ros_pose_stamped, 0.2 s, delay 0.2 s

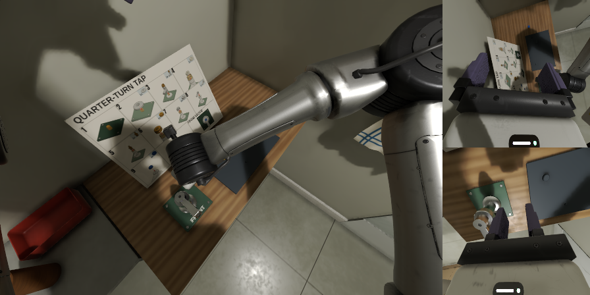R 386 53 148, 24 9 -97, 68 -72 10, 34. L 530 104 518, 48 -54 -69, -87 -42 -27, 94. Base. Head -4 62. Camera 225 -5 574, 47 -4 -88, -8 -100 0
right_pose: {position: {x: 0.3861, y: 0.0526, z: 0.1475}, orientation: {x: 0.920, y: 0.371, z: 0.127, w: 0.004}}
right_gripper: {position: 0.0340}
left_pose: {position: {x: 0.5301, y: 0.1036, z: 0.5178}, orientation: {x: 0.753, y: -0.529, z: 0.380, w: 0.090}}
left_gripper: {position: 0.0940}
base: {forward: 0.0000, left: 0.0000, turn_left: 0.000}
head: {pan: -0.077, tilt: 1.075}

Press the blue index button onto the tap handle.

right_pose: {position: {x: 0.4601, y: -0.0089, z: 0.1406}, orientation: {x: 0.912, y: 0.369, z: 0.178, w: 0.007}}
base: {forward: -0.0001, left: 0.0001, turn_left: 0.000}
head: {pan: -0.074, tilt: 1.073}
